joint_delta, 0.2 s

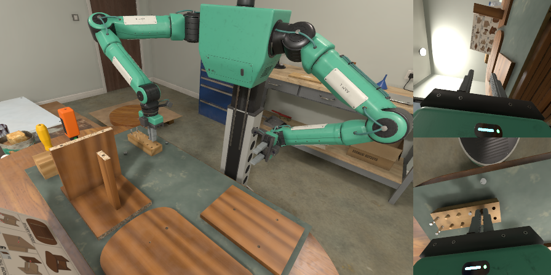R joints 89 39 -126 119 -110 59 -89, 431 -178 249, -1 0 -100, 8 100 0, 6. L joints 35 62 -121 128 -80 -95 -151, 330 266 304, 100 -9 0, 0 -1 -100, 40. Torso joints 814. Base. Camera 970 473 772, -71 -47 -53, -59 81 6

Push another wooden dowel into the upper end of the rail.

R526502516509536519487494 B500500500
